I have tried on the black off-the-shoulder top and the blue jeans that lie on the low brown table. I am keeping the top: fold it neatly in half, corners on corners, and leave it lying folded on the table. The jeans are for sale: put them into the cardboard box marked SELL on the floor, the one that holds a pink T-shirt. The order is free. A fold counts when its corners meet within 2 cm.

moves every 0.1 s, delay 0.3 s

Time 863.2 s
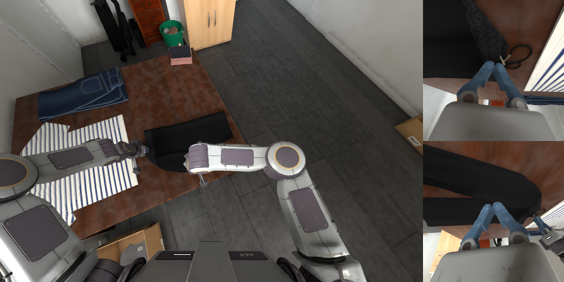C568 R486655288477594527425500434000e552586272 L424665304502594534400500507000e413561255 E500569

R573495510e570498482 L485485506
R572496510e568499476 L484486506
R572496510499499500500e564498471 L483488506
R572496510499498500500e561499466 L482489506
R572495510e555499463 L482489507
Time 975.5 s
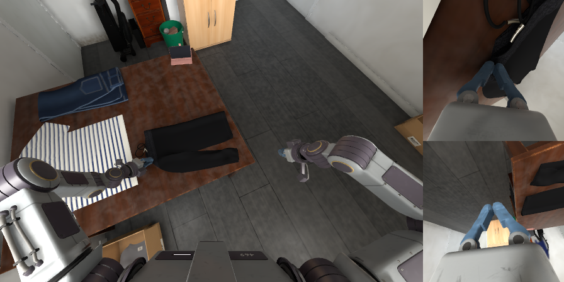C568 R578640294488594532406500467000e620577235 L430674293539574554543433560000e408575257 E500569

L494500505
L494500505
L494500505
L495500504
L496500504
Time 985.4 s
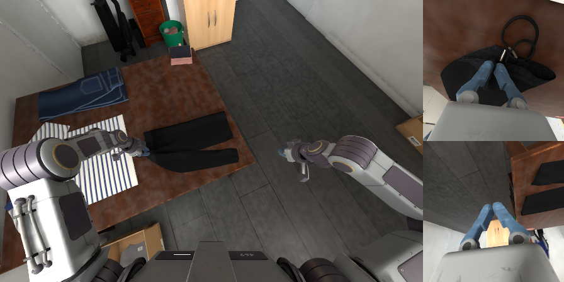C568 R578640294488594532406500467000e620577235 L426669302523597501470506595002e426566265 E500569

hold
hold
hold
hold
hold
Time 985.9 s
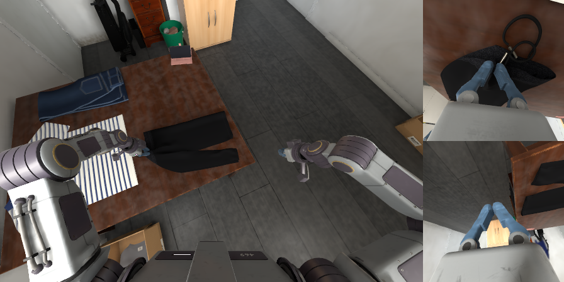C568 R578640294488594532406500467000e620577235 L426669302523597501470506595002e426566265 E500569

hold
hold
hold
hold
hold
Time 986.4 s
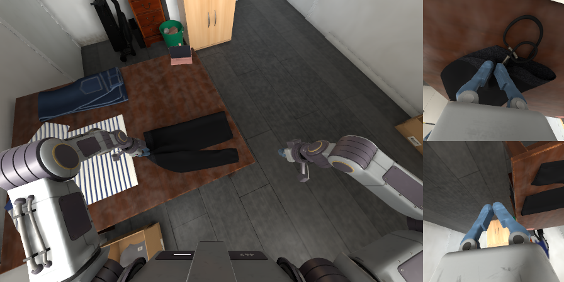C568 R578640294488594532406500467000e620577235 L426669302523597502470505595002e426565265 E500569

hold
hold
hold
hold
hold
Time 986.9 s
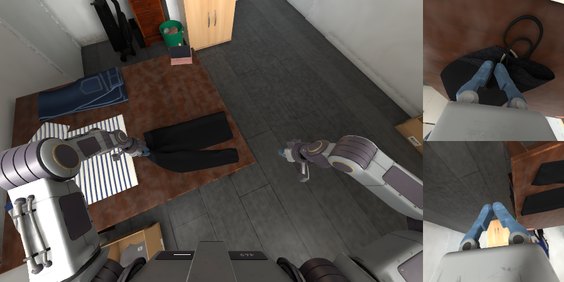C568 R578640294488594532406500467000e620577235 L426669302523597502470506595002e426566265 E500569

hold
hold
hold
hold
hold
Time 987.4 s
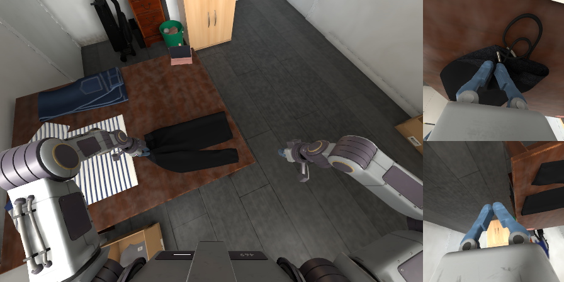C568 R578640294488594532406500467000e620577235 L426669302523597502470505595002e426566265 E500569

hold
hold
hold
hold
hold
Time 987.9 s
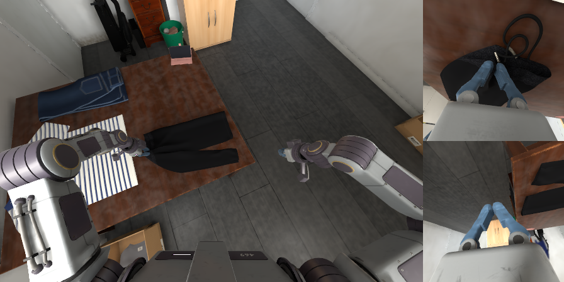C568 R578640294488594532406500467000e620577235 L426669302523597502470505595002e426566265 E500569

hold
hold
hold
hold
hold
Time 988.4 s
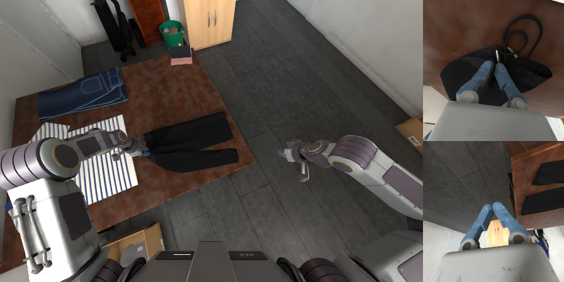C568 R578640294488594532406500467000e620577235 L426669302523597502469506595002e426566265 E500569

hold
hold
hold
hold
hold
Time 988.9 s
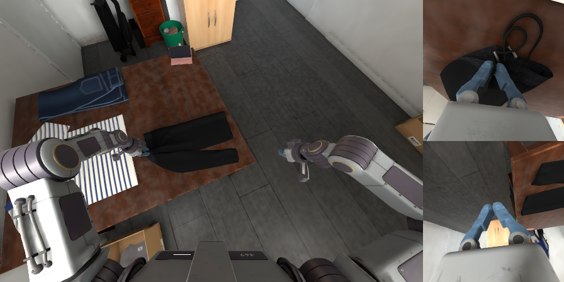C568 R578640294488594532406500467000e620577235 L426669302523597502470506595002e426566265 E500569

hold
hold
hold
hold
hold
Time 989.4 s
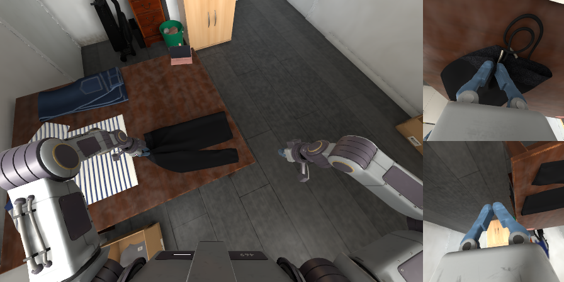C568 R578640294488594532406500467000e620577235 L426669302523597501470506595002e426566265 E500569

hold
hold
hold
hold
hold
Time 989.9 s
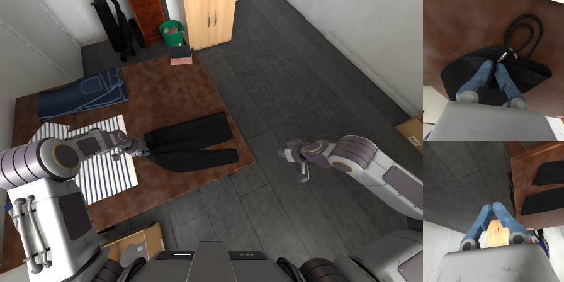C568 R578640294488594532406500467000e620577235 L426669302523597502470506595002e426566265 E500569

hold
hold
hold
hold
hold
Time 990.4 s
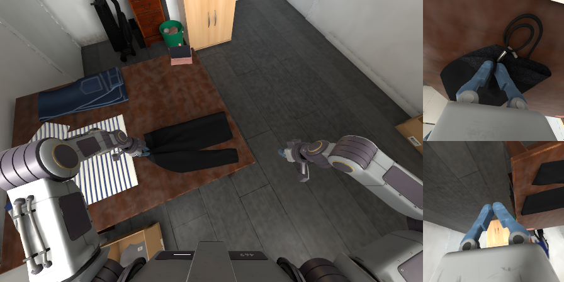C568 R578640294488594532406500467000e620577235 L426669302523597502470505595002e426565265 E500569

hold
hold
hold
hold
hold
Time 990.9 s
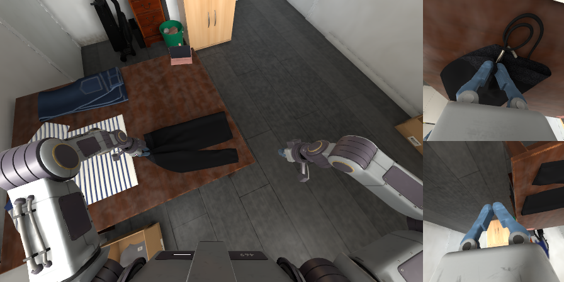C568 R578640294488594532406500467000e620577235 L426669302523597502470505595002e426566265 E500569

hold
hold
hold
hold
hold
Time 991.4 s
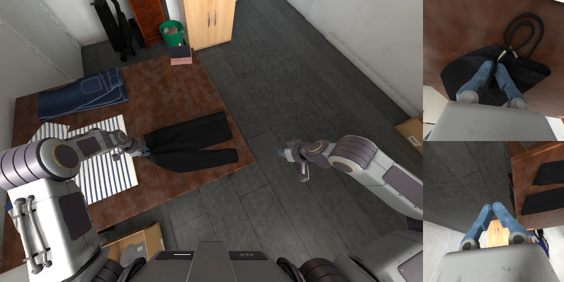C568 R578640294488594532406500467000e620577235 L426669302523597502470505595002e426566265 E500569

hold
hold
hold
hold
hold
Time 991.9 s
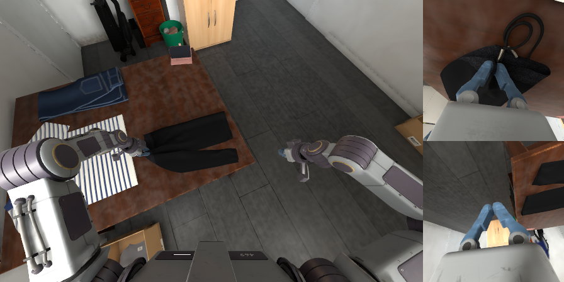C568 R578640294488594532406500467000e619577235 L426669302523597502470505595002e426566265 E500569

hold
hold
hold
hold
hold
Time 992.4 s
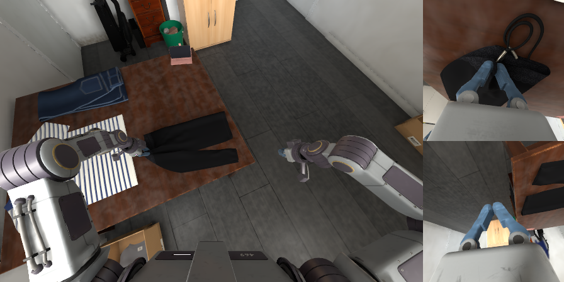C568 R578640294488594532406500467000e620577235 L426669302523597502470505595002e426566265 E500569

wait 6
L497502500502500501500
L494504500504499501500
L493508499505499502500
L493510499506500502500
L496512499506500502500
L498511498506500502500
L499510498
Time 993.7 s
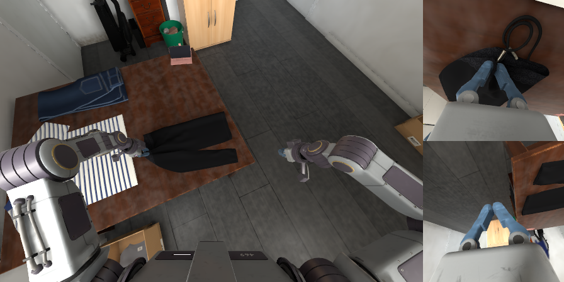C568 R578640294488594532406500467000e619577235 L425670302522597505469502595002e425566265 E500569

hold
L500505499
hold
hold
hold
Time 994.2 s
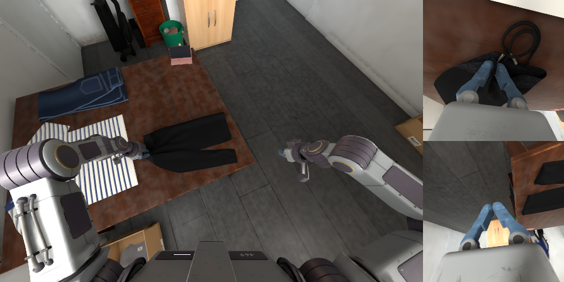C568 R578640294488594532406500467000e620577235 L424673301520597512469495595002e425567265 E500569

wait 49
L501504501500500500510
L501504503499500500518
L500505505
L499504507499500500529
L498503508499500500500
L498503509498500500531
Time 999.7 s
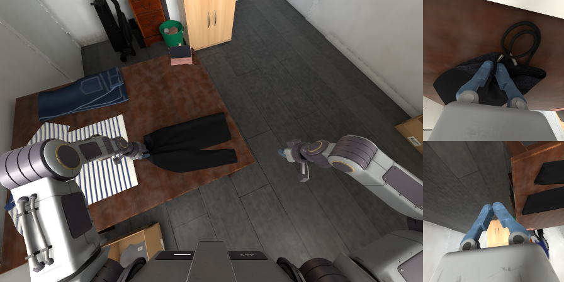C568 R578640294488594532406500467000e620577235 L424674302520597512469495595005e425568265 E500569

L499504508
L499504507498500499500
hold
L500503502
L500498502500500500500
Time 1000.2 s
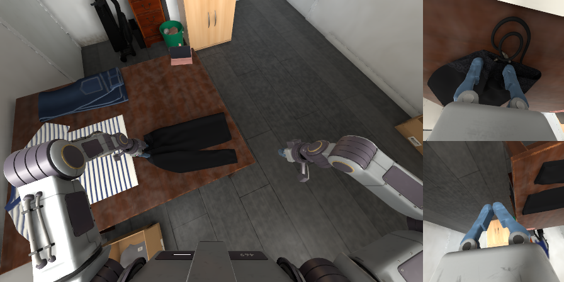C568 R577640294488594533406500467000e620577234 L423674305520597510469496595036e425570266 E500569

L500491502500500500500
L500479502500500498500
L499469502500500496500
L499473501499500496500
hold
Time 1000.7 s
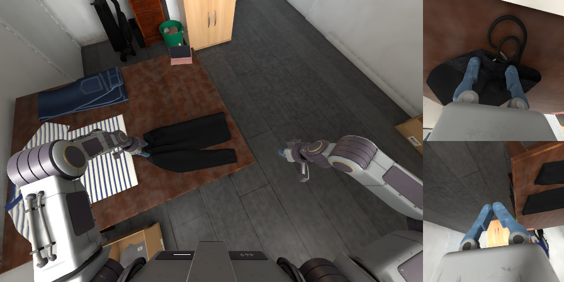C568 R578640294488594532406500467000e620577235 L422673307521598508469499595046e425571266 E500569

hold
hold
hold
hold
hold
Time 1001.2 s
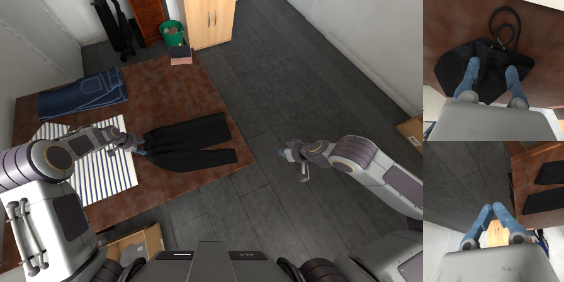C568 R578640294488594532406500467000e620577235 L422665307524597508469500595046e424565264 E500569

L500500500
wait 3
L501500500
L504500500500501500500 B501501502
L507500501 B502503504
L511500502500502500500 B503505507
L514500502e504498501 B504507508
L518500501500502500500 B505508510
L521500501500503500500 B505509511
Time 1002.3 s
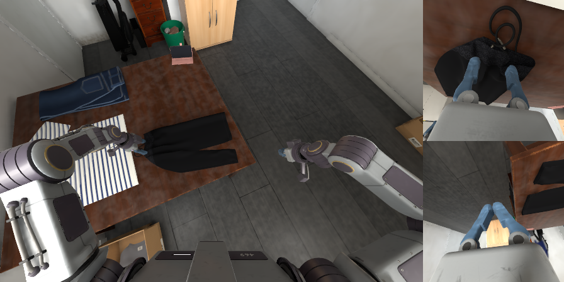C568 R578640294488594532406500467000e620577234 L423665307524597507470500595046e424565264 E500569

L525500501500504500500 B506510513
L528500500500504500500 B507511514
L530500501500504500500 B507512515
L532499501500504500500 B507513516
L534500499500504500500 B508513517
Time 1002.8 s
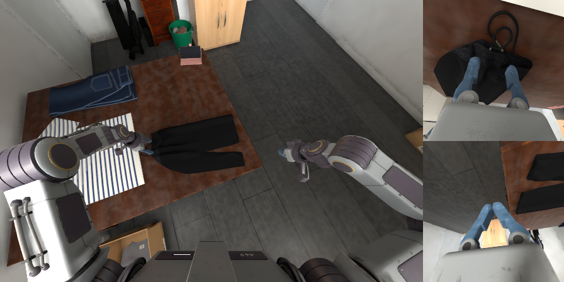C568 R578640294488594532406500467000e620577234 L431665307525597506473500596046e428564265 E500569

L536500499500505500500 B508514518
L537500499500505500500 B508514518
L537500498500505499500 B508514518
L537500497500505499500 B508514518
L538500497500505500500 B508514518
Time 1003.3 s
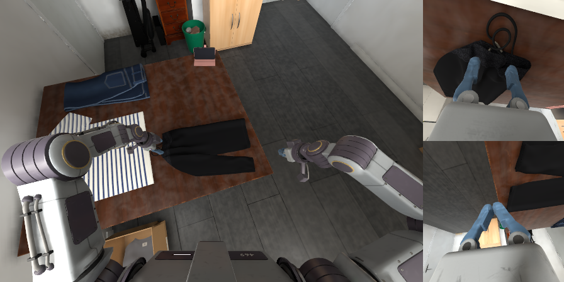C568 R578640294489594532406500467000e620577233 L445665308525597505479500598046e435562266 E500569

L536500497500505500500 B508514518
L535500497500505500500 B508513517
L533500497500504500500 B508512516
L531500496500504500500 B507511514
L529500496500504500500 B506511513
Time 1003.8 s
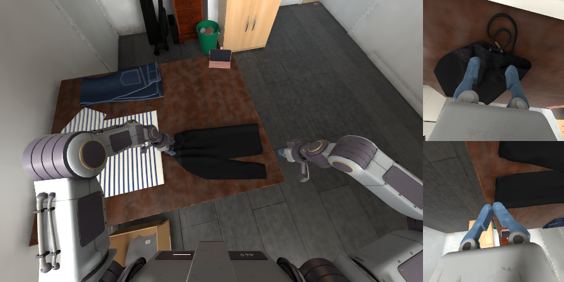C568 R578640294489594532406500467000e620577234 L459665306525597503486500599046e443561268 E500569

L526500495 B505510512
L522500496500503500500 B505508511
L519500497 B504507509
L517500498500502500500 B503505507
L512500498 B502504505
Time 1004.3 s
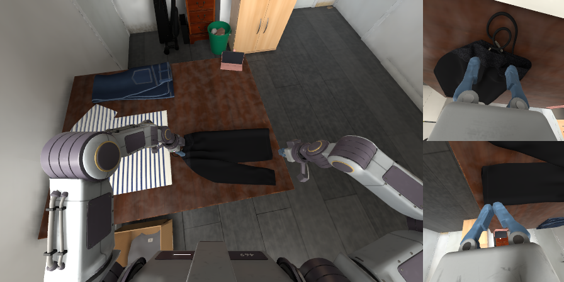C568 R578640294488594532406500467000e620577234 L471665305525597502491500600046e450561268 E500569

L508500498
L505500499500501499500 B501501501
hold
hold
hold
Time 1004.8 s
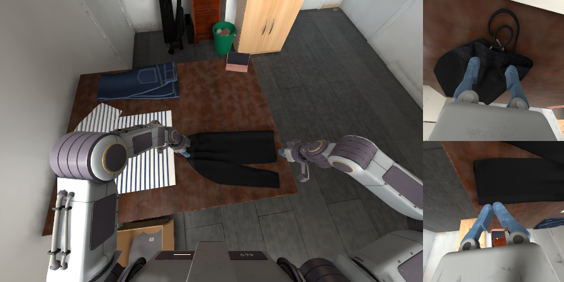C568 R578640294488594532406500467000e620577235 L476665304525597502493500600046e453561268 E500569

hold
hold
R498500500 L500500500500500500494
R488502500500499500500 L501500502500499500500
R476504500500497500500 L501499503499498500487
R458508501500496500500 L502499506
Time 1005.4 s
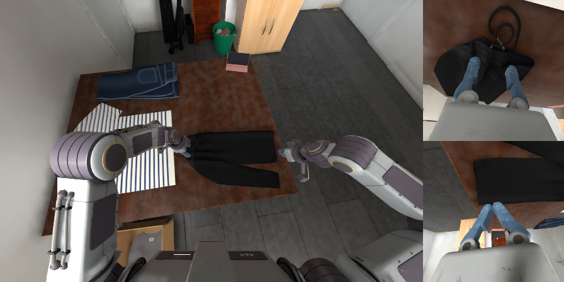C568 R578640294488594532406500467000e620577235 L477665304526597502494500600046e453561268 E500569

R444510501501496501500 L503498508499498500487
R435511501501496501500 L503499509499497500500
R432512501501496501500e461496546 L504499509499497500492
R431512500500496501500e454499547 L504499509499497500500
R430512500500495501500e451501544 L504498509499497499492
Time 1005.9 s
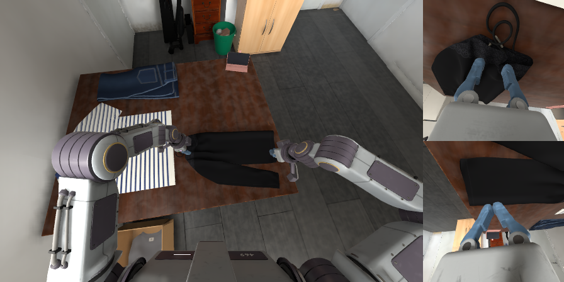C568 R567642294488594532407500464000e615576242 L477664306526597501492501600028e453562268 E500569

R429511500501495501500e445501541 L504498509
R429512500501495501500e441504537 L503498509499498499493
R429512500501496501500e439505532 L503498509499498500500
R430512500501496501500e436508527 L503498509499497500490
R430512501501496501500e435508521 L504499509
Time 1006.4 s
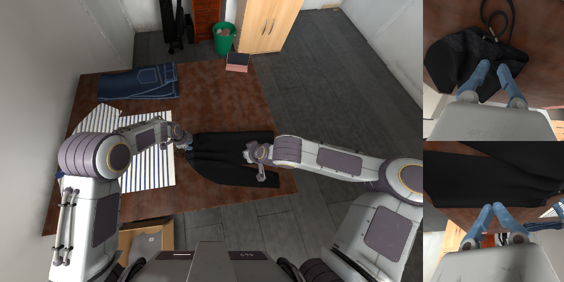C568 R540647295485594532409500458000e597575260 L479664309526596501488503599014e453564269 E500569

R430512501501496501500e436508515 L504499509500497500500
R430512501501496501500e434510510 L504499509499497500500
R430512501501496500500e434511504 L504500509499497500500
R430513501501496500500e434514499 L504502509499497500500
R432516501 L504504508
